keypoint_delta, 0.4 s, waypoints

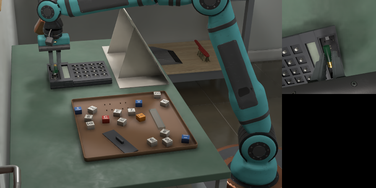R -303 725 1593, 0 100 0, -97 0 -24, 13. Base. Camera 791, 1 46 89, 100 -2 0

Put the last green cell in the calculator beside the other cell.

R498514499486500497511500503 B500500500
